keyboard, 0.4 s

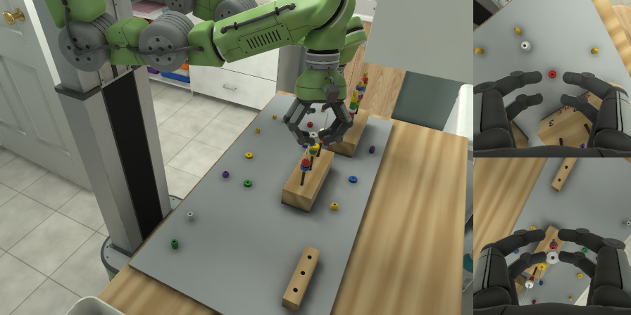R 160 434 563, 2 96 -26, -100 0 -7, 15, tips 18 -16 131, 18 15 130, -18 16 131, -18 -16 130. L 233 560 903, -13 96 26, 89 1 45, 26, tips 18 21 131, 18 -21 130, -18 -21 131, -18 20 130. Base. Camera 649, 0 64 77, 100 0 0

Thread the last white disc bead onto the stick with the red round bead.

R> a4 f1 w27 e6 x1 L> x1
